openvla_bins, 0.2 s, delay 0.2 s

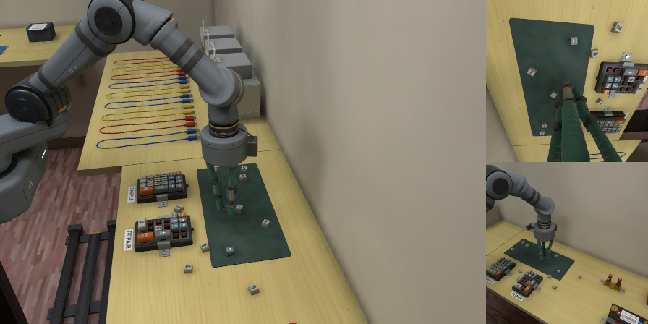R -36 101 1000, 2 84 54, -56 46 -69, 20. Base. Camera 687, -1 -84 -54

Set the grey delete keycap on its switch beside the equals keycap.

109 134 119 127 183 164 33 128 128 128
